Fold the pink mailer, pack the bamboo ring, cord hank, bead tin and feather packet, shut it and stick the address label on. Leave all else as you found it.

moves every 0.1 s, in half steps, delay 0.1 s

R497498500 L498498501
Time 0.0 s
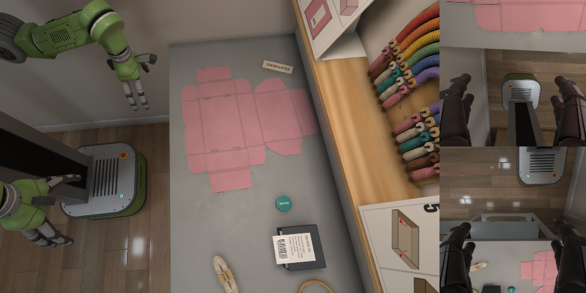C570 R404627260500600500490500599126t518426647i518574647m482574647r482426647e333590275 L429651362500600500511500401126t518574647i518426647m482426647r482574647e354605370

B504499501
B513498502
R501500502 L500500500 B526496504
B538494505
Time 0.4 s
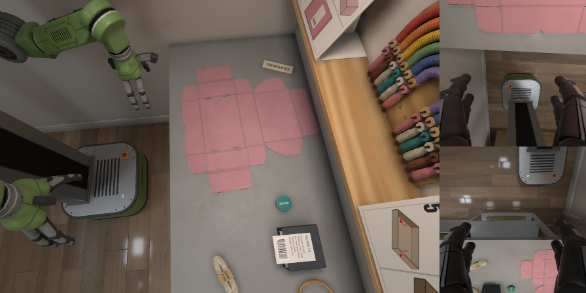C570 R408627260500600500489500599126t518426647i518574647m482574647r482426647e338590275 L432650362501600500511500401126t518574647i518426647m482426647r482574647e359605370

B546492506
B548492507
B546492507
B539493506
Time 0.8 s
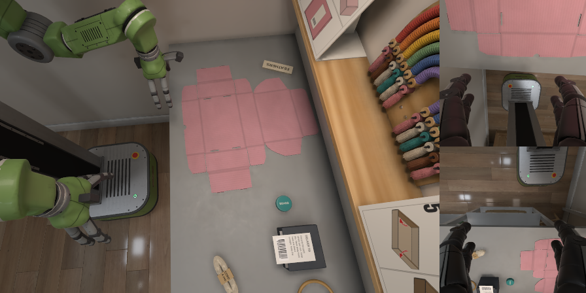C570 R431628261499600500487500599126t518426647i518574647m482574647r482426647e359590274 L453652363499600500513500401126t518574647i518426647m482426647r482574647e377605369

B529495504
B515498502
hold
hold
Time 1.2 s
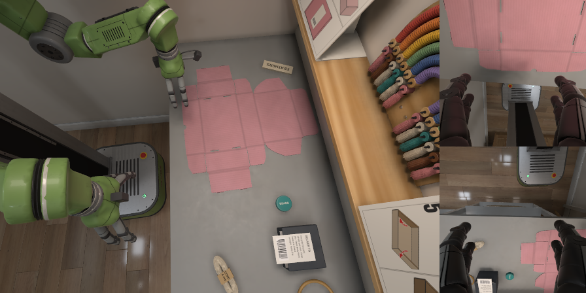C570 R439628262499600500486500599126t518426647i518574647m482574647r482426647e366590274 L460651364500600500514500401126t518574647i518426647m482426647r482574647e384606370

hold
hold
hold
hold
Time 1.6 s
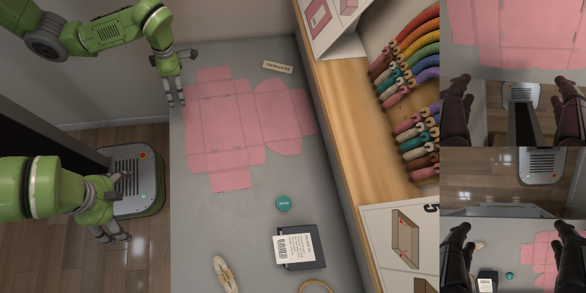C570 R438627262500600500486500599126t518426647i518574647m482574647r482426647e367590274 L459651364500600500514500401126t518574647i518426647m482426647r482574647e385605370

hold
hold
hold
hold
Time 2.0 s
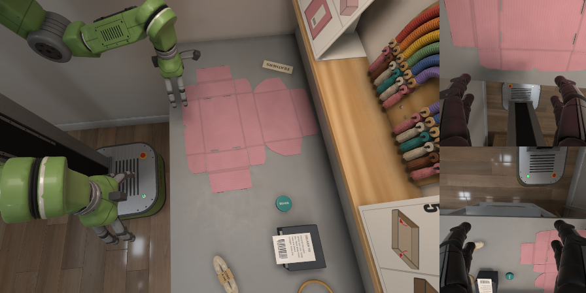C570 R438627262500600500486500599126t518426647i518574647m482574647r482426647e367590274 L460651364500600500514500401126t518574647i518426647m482426647r482574647e385605370

hold
hold
hold
hold
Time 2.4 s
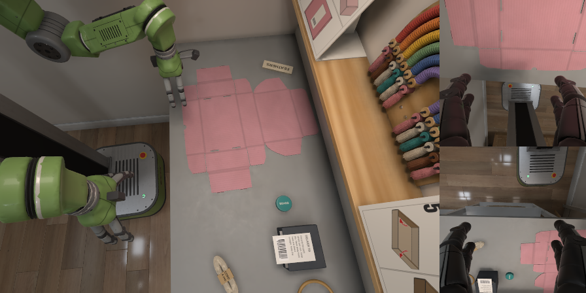C570 R438627262500600500486500599126t518426647i518574647m482574647r482426647e367590274 L460651364500600500514500401126t518574647i518426647m482426647r482574647e385605370

hold
hold
hold
hold
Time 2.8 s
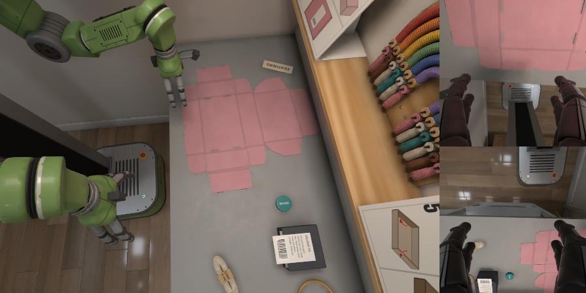C570 R438627262500600500486500599126t518426647i518574647m482574647r482426647e367590274 L460651364500600500514500401126t518574647i518426647m482426647r482574647e385605370

hold
hold
hold
hold
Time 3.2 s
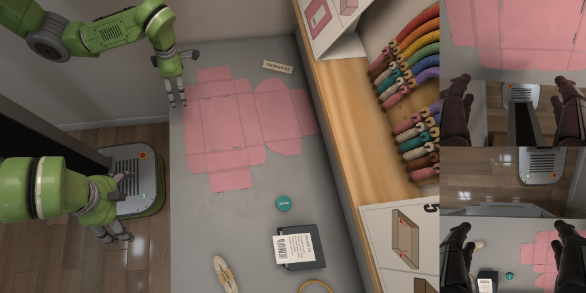C570 R438627262500600500486500599126t518426647i518574647m482574647r482426647e367590274 L460651364500600500514500401126t518574647i518426647m482426647r482574647e385605370

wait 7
L497500503
L497502505503498500500
L495506512506496498500
L494508518509494495500
